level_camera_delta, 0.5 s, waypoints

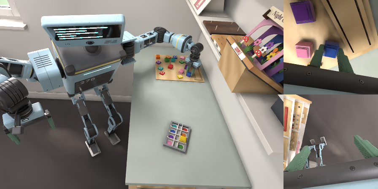R -368 585 374, 0 100 0, -83 0 -56, 110. L 419 819 1107, 0 100 0, 70 0 -71, 33. Base. Camera 856, 4 70 72, 100 -5 0

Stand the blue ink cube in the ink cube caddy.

L484454457500496500467 B500500500
